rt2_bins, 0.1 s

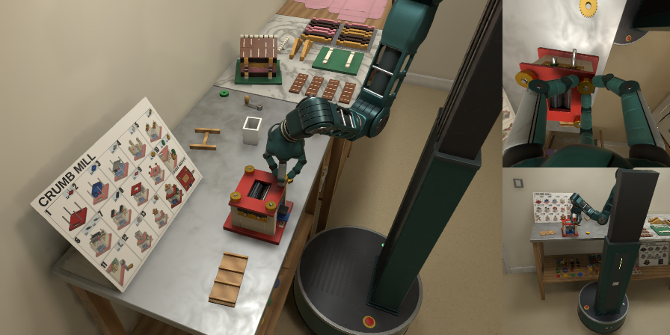R 287 281 993, 0 0 -100, -95 32 0, 26, tips 0 -22 152, 17 10 152, -19 11 151. Base. Camera 89 965 1700, 28 -67 -69, -92 -39 0

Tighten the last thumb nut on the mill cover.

0 131 130 136 129 126 128 213 128 128 128 128 128 128 128 128 128 128 128 128
